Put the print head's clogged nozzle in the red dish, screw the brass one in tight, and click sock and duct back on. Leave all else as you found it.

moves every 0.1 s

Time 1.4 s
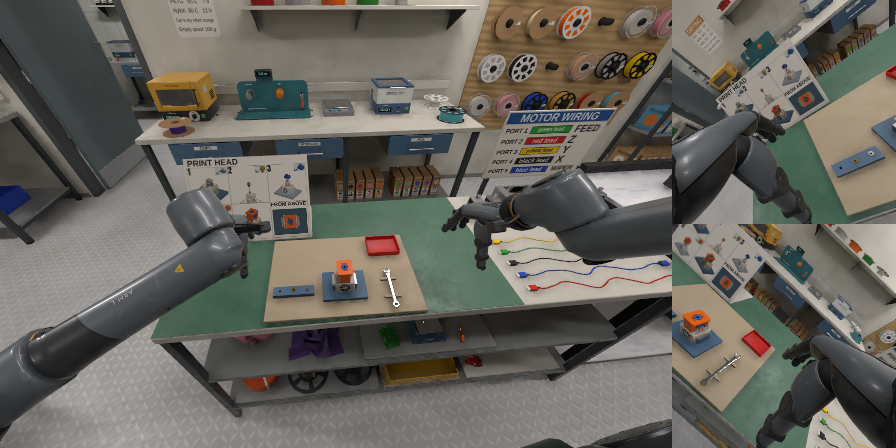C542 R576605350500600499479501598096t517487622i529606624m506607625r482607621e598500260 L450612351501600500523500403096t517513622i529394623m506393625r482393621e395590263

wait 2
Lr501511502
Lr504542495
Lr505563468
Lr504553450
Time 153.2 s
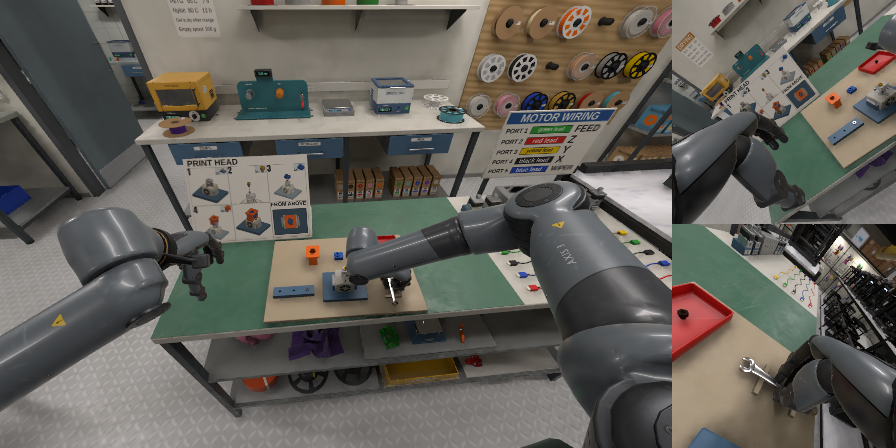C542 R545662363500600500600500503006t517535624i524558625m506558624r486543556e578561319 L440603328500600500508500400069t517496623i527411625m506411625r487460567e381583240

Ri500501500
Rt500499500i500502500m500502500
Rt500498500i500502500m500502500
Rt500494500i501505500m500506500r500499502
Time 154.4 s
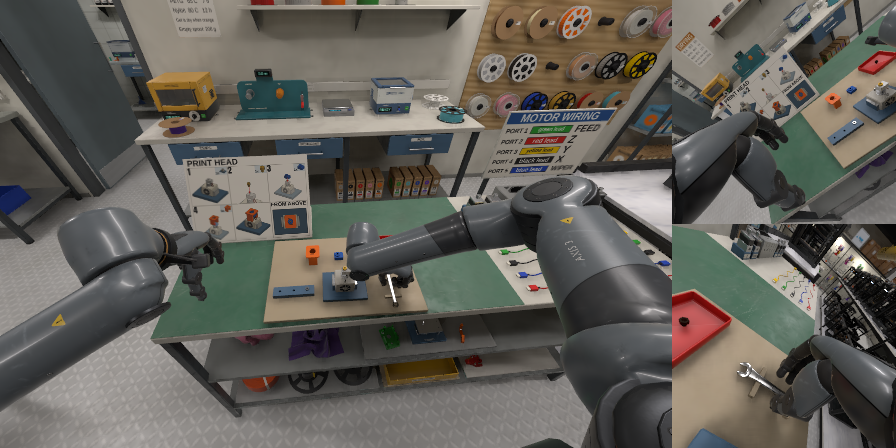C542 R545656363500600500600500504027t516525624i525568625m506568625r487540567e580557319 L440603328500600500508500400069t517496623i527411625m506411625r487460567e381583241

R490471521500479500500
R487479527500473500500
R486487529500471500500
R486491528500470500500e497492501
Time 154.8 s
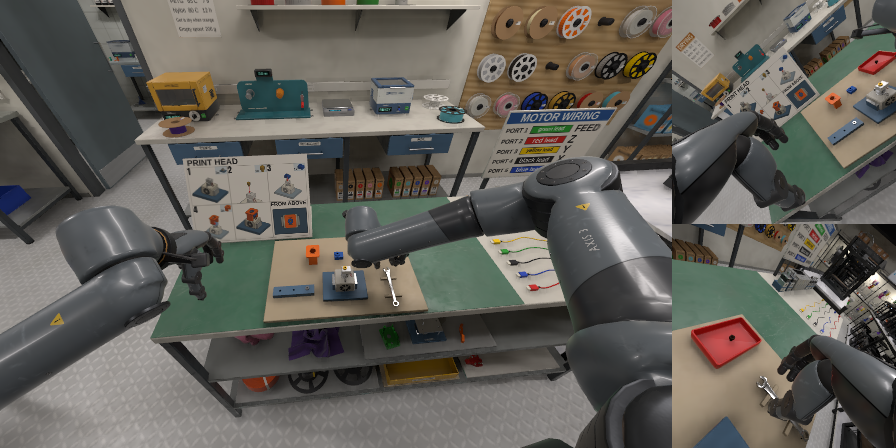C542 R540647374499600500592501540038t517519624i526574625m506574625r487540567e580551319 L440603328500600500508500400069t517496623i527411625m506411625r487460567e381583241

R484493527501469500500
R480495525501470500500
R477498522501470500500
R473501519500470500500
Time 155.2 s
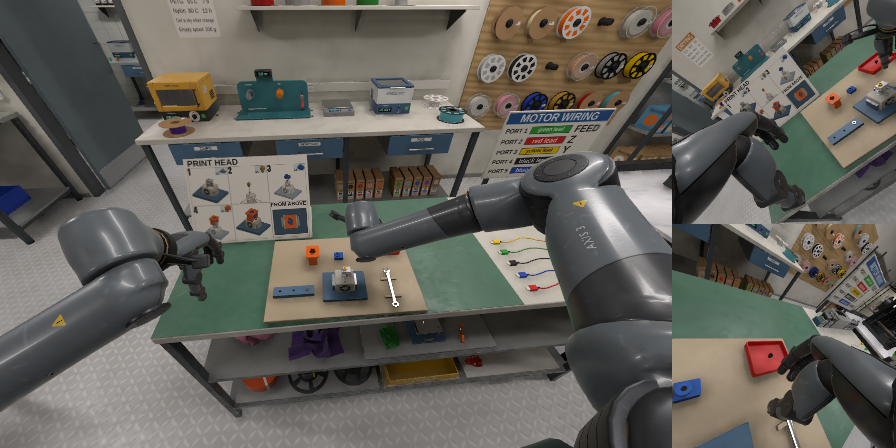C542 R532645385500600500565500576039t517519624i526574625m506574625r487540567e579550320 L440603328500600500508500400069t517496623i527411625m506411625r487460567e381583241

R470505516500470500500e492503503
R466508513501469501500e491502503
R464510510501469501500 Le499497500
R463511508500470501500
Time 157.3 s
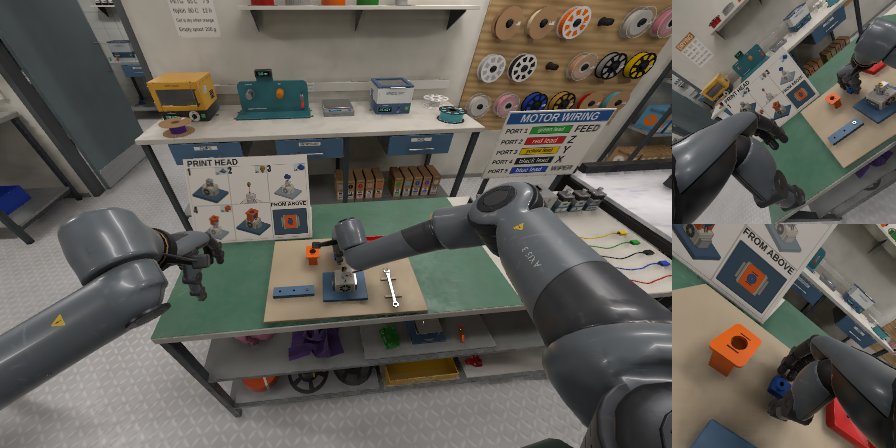C542 R507662394500600500493500600039t517519624i526574625m506574625r487540567e567563322 L440603328500600500508500400069t517496623i527411625m506411625r487460567e381583241

Rt500509500i499493500m500495500
Rm500495500
Rt500506500i499493500m500495500
Rt500506500i499493500m500495500
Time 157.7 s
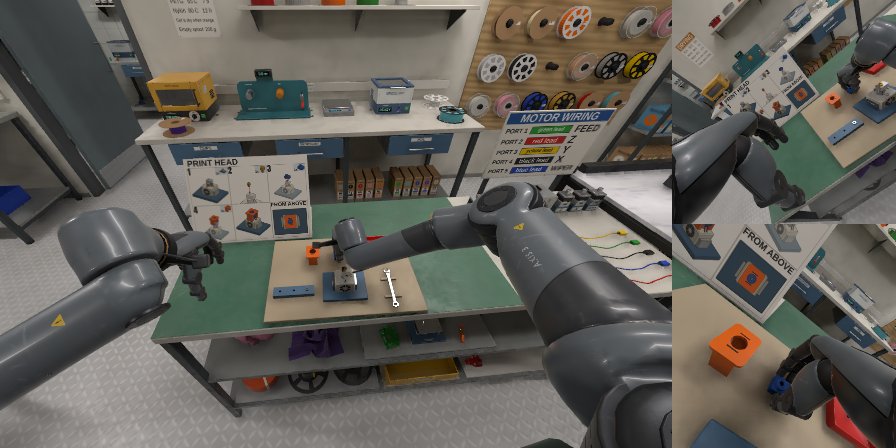C542 R507662394500600500493500600024t517528624i525567625m506569625r487540567e567563322 L440603328500600500508500400069t517496623i527411625m506411625r487460567e381583240

Ri499493500m500495500
Rt500501499i500498499m500497500
Rt501514496i499491497m500495498r500500499
Rt503527490i499486495m500490495r500500497
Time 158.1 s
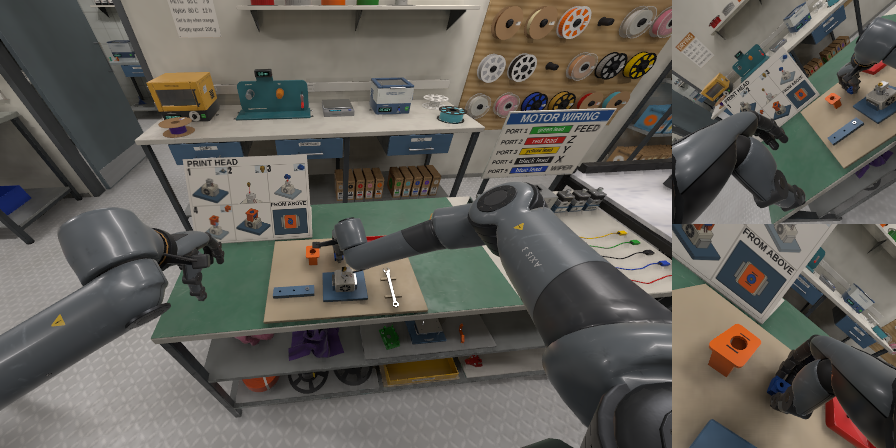C542 R507662394500600500493500600020t517528624i525564625m506565625r487540567e567563322 L440603328500600500508500400069t517496623i527411625m506411625r487460567e381583241

Rt504536485i498482493m500486493
Rt505534486r500500497
R500498499i498481493m500486494r500500497
R500489498r500500497
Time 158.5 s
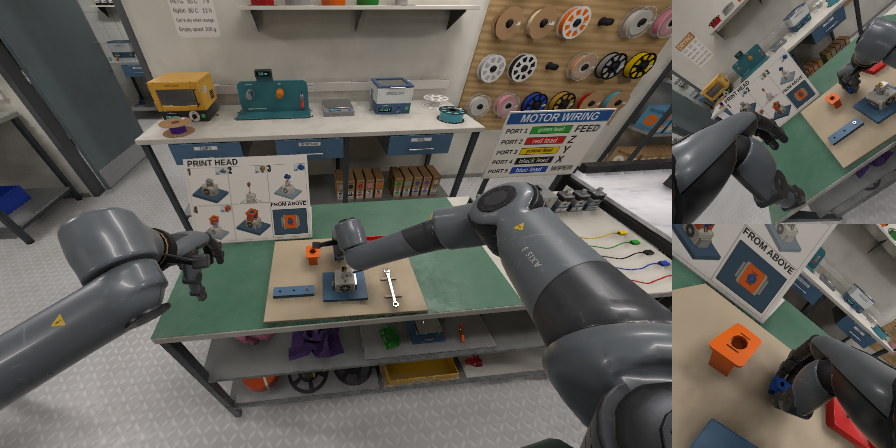C542 R507662394500600500493500600018t516530624i525564625m506565624r487540563e567563322 L440603328500600500508500400069t517496623i527411625m506411625r487460567e381583240

R501478496r500500497e508482500
R502466493e512472499
R502458490r500501497e515467497
R502456484e517469495
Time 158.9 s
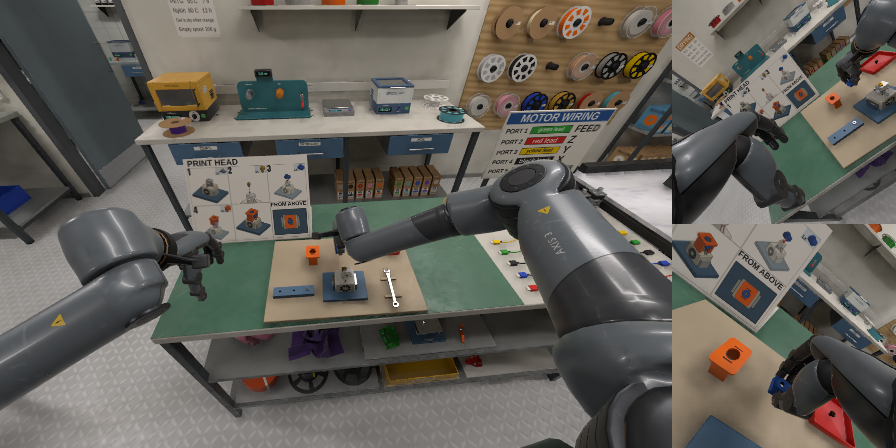C542 R507649391499600500493500600018t516530624i525564625m506565624r487541560e572552321 L440603328500600500508500400069t517496623i527411625m506411625r487460567e381583240

R503459478e520470492
R505470468500500500500r500501498e522476490
R507482460
R508492456500501500500
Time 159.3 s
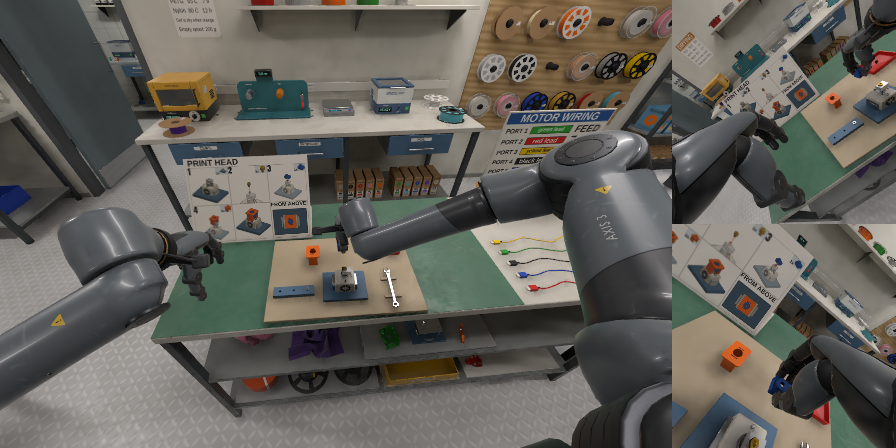C542 R509635378499600501493499600018t516530624i525564625m506565624r487542557e582542317 L440603328500600500508500400069t517496623i527411625m506411625r487460567e381583241

R507498459
R505503469
R503506481e506500497
R501505492e500499500
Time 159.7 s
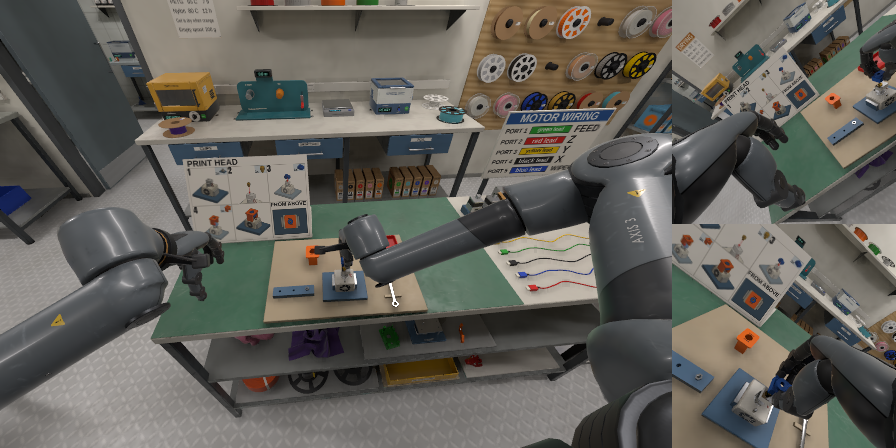C542 R511636365499600501494499600018t516530624i525564625m506565624r487542557e588542314 L440603328500600500508500400069t517496623i527411625m506411625r487460567e381583241

hold
hold
hold
R500507500500503501500t507533486r500501500
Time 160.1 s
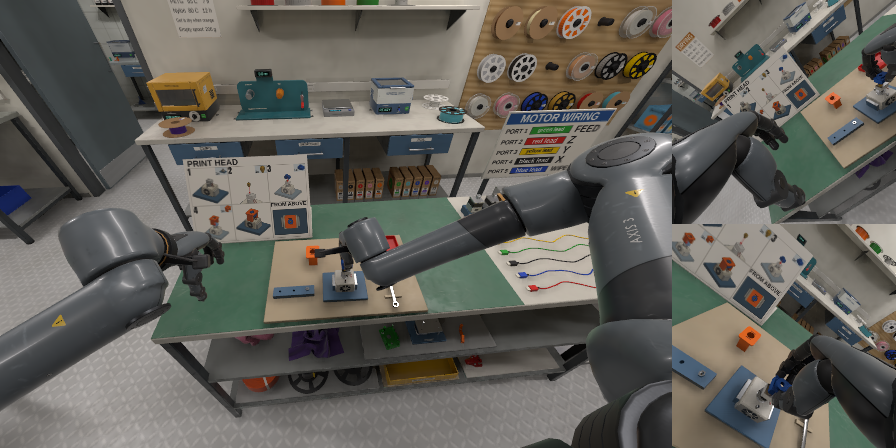C542 R511637364499600500494500600018t516530624i525564625m506565624r487542557e588542314 L440603328500600500508500400069t517496623i527411625m506411625r487460567e381583240

R500514500500506501500
R500513500499505500500
R499509501
R500508500500501500500
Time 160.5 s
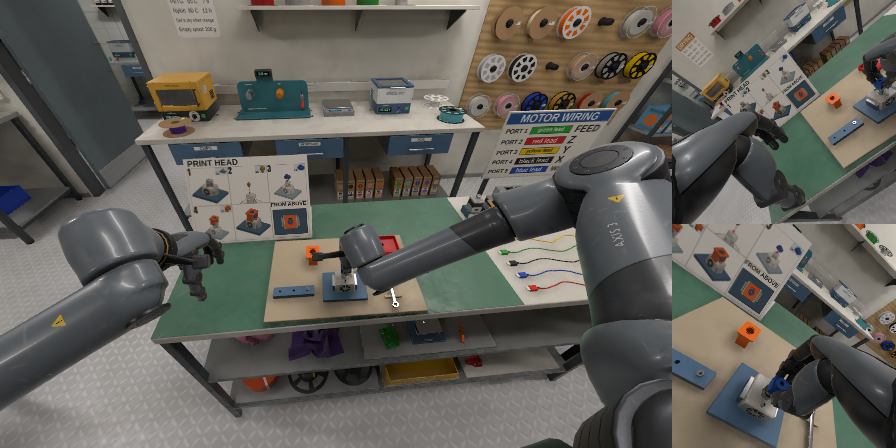C542 R511642364499600500500500600018t517530624i525564625m506565624r486543556e586546316 L440603328500600500508500400069t517496623i527411625m506411625r487460567e381583240

R500508499
R501510499
R500510500
R500507500
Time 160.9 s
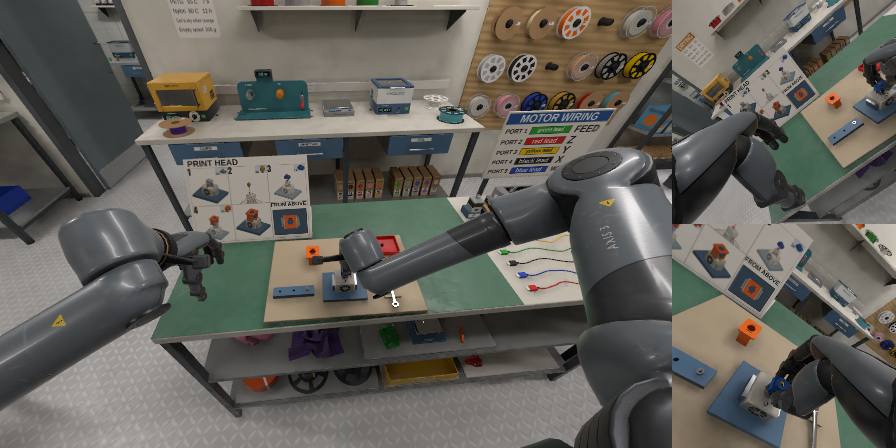C542 R511644364499600500501500600018t517530624i525564625m506565624r486543556e585548317 L440603328500600500508500400069t517496623i527411625m506411625r487460567e381583241

hold
R500504500
R500502500
R500500500
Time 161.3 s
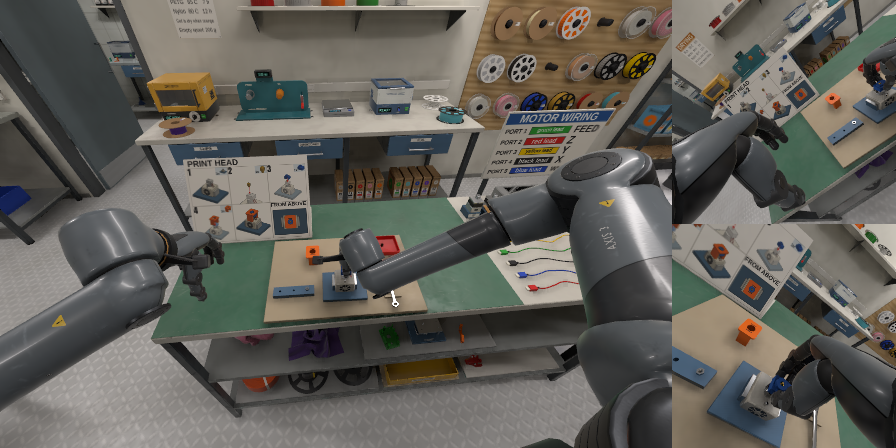C542 R511644364499600500501500600018t517530624i525564625m506565624r486543556e586548317 L440603328500600500508500400069t517496623i527411625m506411625r487460567e381583241

hold
R500500500
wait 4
Rt502517494i499490497m500493497
Rt500499500i500499500m500499500
R500501500i500501500m500501500
Rt500499500i500502500m500502500
Rt500499500i500502500m500502500
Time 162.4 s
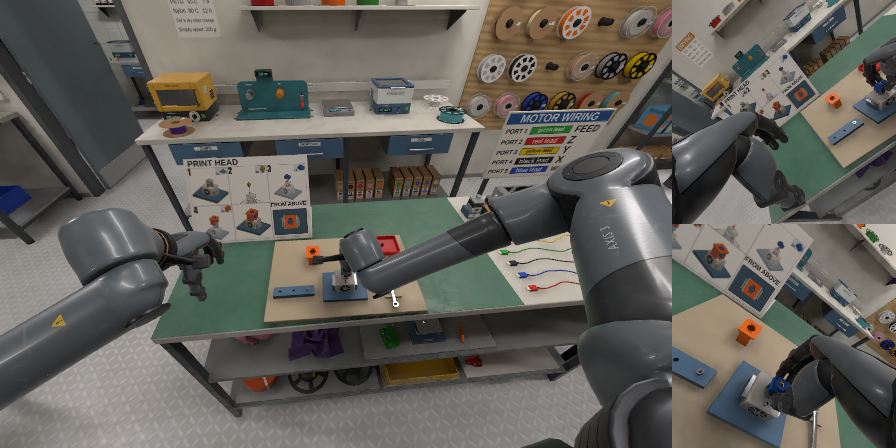C542 R511644364499600500501500600023t517527624i525566625m506567624r486543556e586548316 L440603328500600500508500400069t517496623i527411625m506411625r487460567e381583241

R500499499t500498500i500503500m500503500e499497500
R499490500t500491499i501508499m500509500r500499504e500491499
R497481503t500497500i500502500m500503500r500499505e499487499
R488480513500499500500t500494500i501505500m500507500r500498506
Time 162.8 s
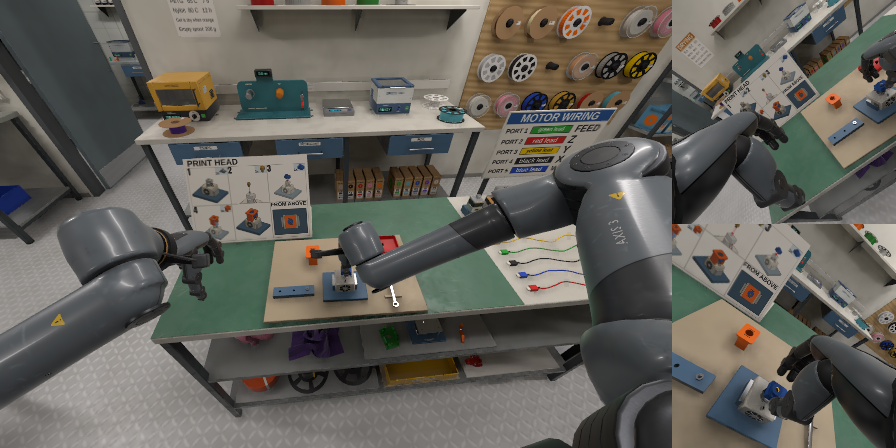C542 R510639365499600500501500600034t517522624i526571625m506573624r487542560e586545316 L440603328500600500508500400069t517496623i527411625m506411625r487460567e381583241

R479487524500497499500t500492500i501508500m500509500r500498506
R471496531500497499500t500486500i501514499m500515500
R468503534500497500500t500486500i501514500m500514500r500500503
R468509534500497500500m500508500r500500502e462511512
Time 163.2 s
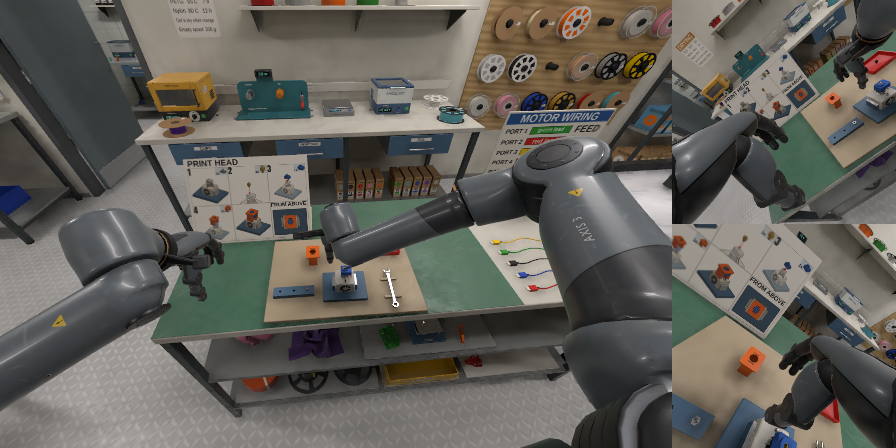C542 R498638379499600499496501600062t517508624i527586625m506588624r487540566e575546320 L440603328500600500508500400069t517496623i527411625m506411625r487460567e381583240

R471515532500497500500m500502500
R474520529
R478525524501499500500
R484524517
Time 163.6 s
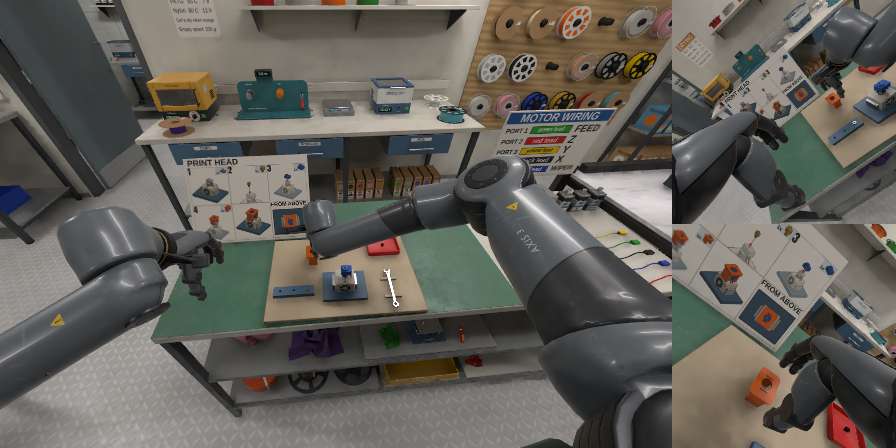C542 R487647391500600499493501600066t517506624i527588625m506588624r487540567e559554324 L440603328500600500508500400069t517496623i527411625m506411625r487460567e381583241

R491519510
R497510504
R500503501
hold
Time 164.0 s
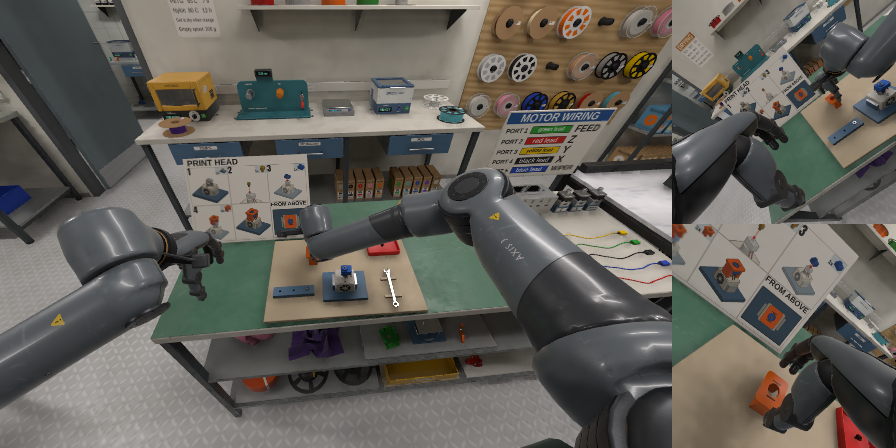C542 R486650393500600500493500600066t517506624i527588625m506588624r487540567e555559324 L440603328500600500508500400069t517496623i527411625m506411625r487460567e381583241

hold
R499509499
R498517499500501500500e492508499
R499518499
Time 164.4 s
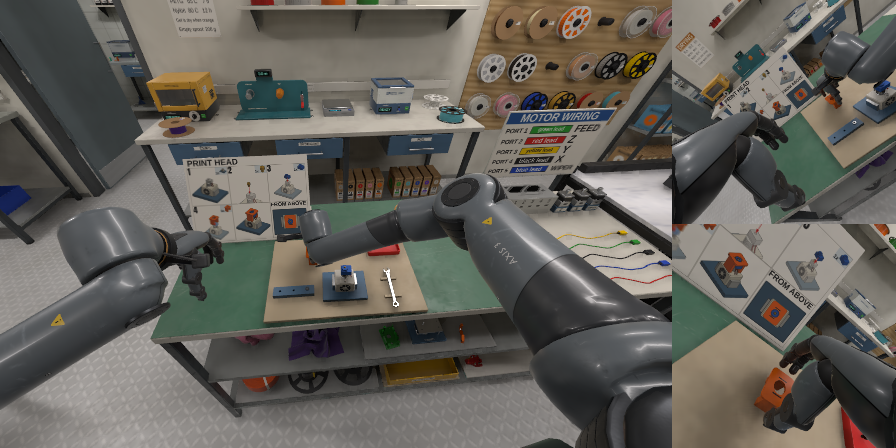C542 R485655392500600500494500600066t517506624i527588625m506588624r487540567e553561324 L440603328500600500508500400069t517496623i527411625m506411625r487460567e381583241

R500512500500501500500
R501507499
hold
hold
Rt500503500i500499500m500497500
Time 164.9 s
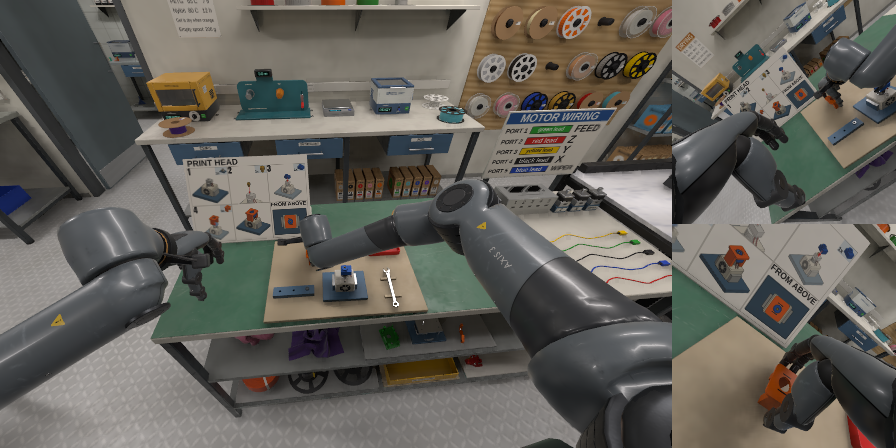C542 R486657392500600500494500600066t517506624i527588625m506588624r487540567e552563323 L440603328500600500508500400069t517496623i527411625m506411625r487460567e381583241

Rt500505500i500497500m500495500
Rm500495500
Rt500504500i500497500m500495500
Rt500504500i500497500m500495500
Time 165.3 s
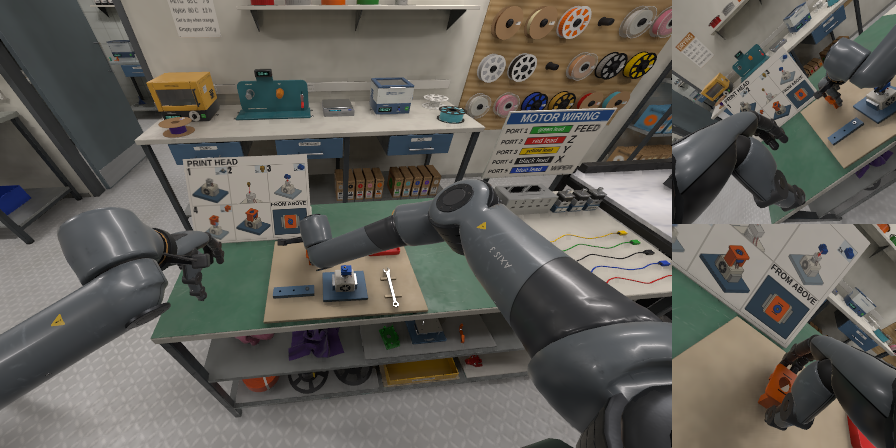C542 R486657392500600500494500600057t517510624i527585625m506583625r487540567e552563323 L440603328500600500508500400069t517496623i527411625m506411625r487460567e381583241

Rt500504500i500496500m500495500
Rt500504500m500495500
Rt500504500i500496500m500495500
Rt500499500i500495500m500500499
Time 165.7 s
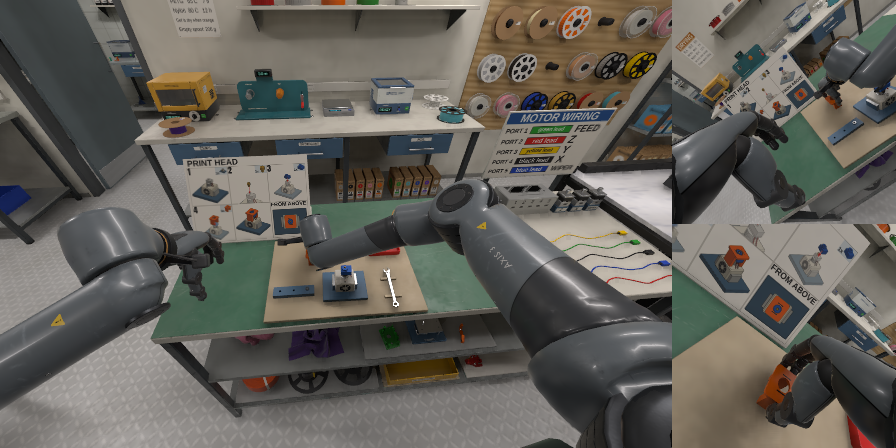C542 R486657392500600500494500600050t517513624i527581625m506578625r487540567e552563323 L440603328500600500508500400069t517496623i527411625m506411625r487460567e381583241

Ri500495500m500501500
Ri499494500
Rt500507499i500497499m500497499
Rt501521497i499493498m500490498r500500497
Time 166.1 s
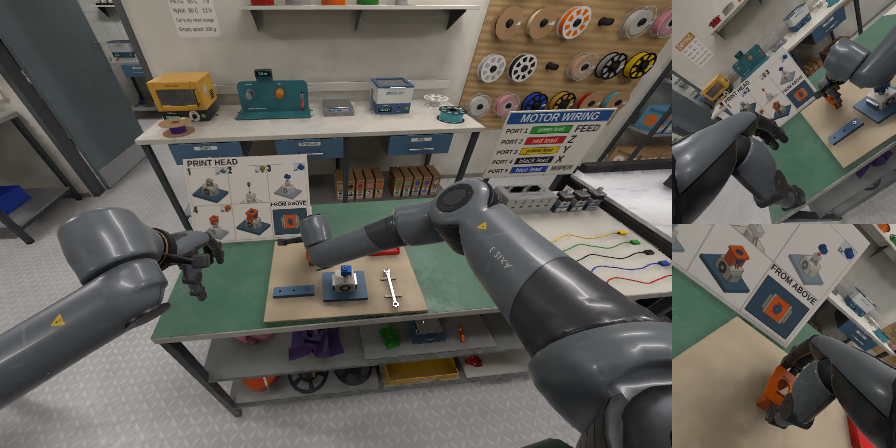C542 R486657392500600500494500600049t517512624i526576625m506578624r487540567e552563323 L440603328500600500508500400069t517496623i527411625m506411625r487460567e381583241

R500498500t503533493i499487497m500485496
R502488497t503533492i499484497m500485496r500500497
R505475495t503533492i499482497m500483496r500500497
R507461492r500500497
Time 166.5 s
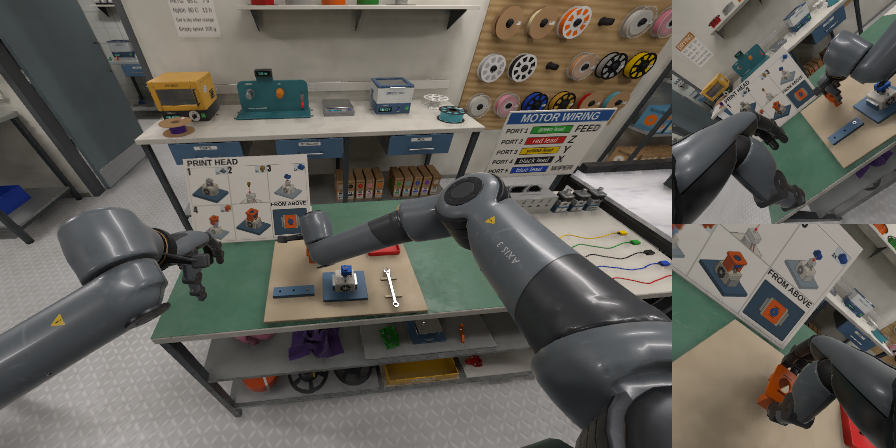C542 R487652391500600500494500600045t516515623i526577625m506577624r487540563e555559324 L440603328500600500508500400069t517496623i527411625m506411625r487460567e381583240

R510454489r500500497e522464499
R515454483t504533491m500484495r500500497e528462496
R521460477e532467493
R528474469r500501497e539475489
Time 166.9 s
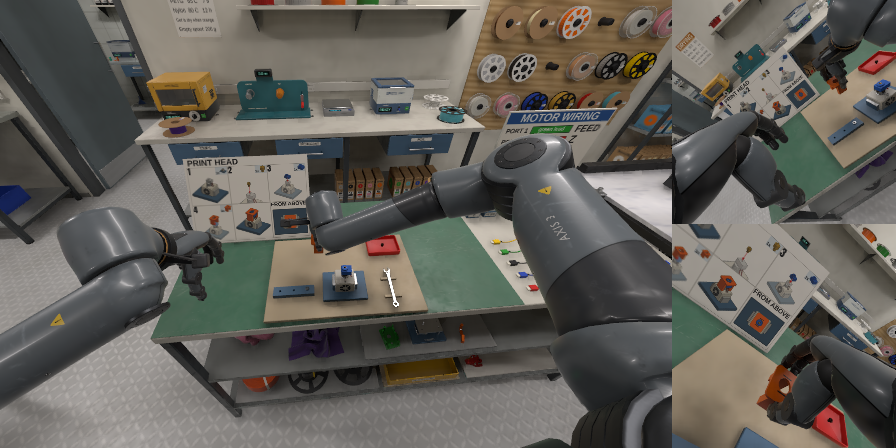C542 R493634384499600500495500600045t516515623i526576625m506576624r487540559e567544322 L440603328500600500508500400069t517496623i527411625m506411625r487460567e381583241

R533487464500500500500e542483486
R535496462e539490485
R533500464r500501499e536493484
R524504472499500500500e527498487
